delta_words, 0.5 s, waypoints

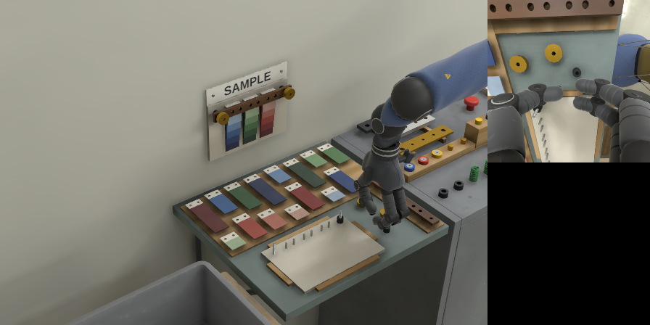R 304 1182 1465, -1 100 0, 50 1 -86, 16, tips 0 -20 159, 15 19 160, -15 18 160. Base. Camera 1225, 0 57 82, 100 0 0

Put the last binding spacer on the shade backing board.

R right 19 down 9 near 5 cw 1 close 1i500500501m500500500 B500500500
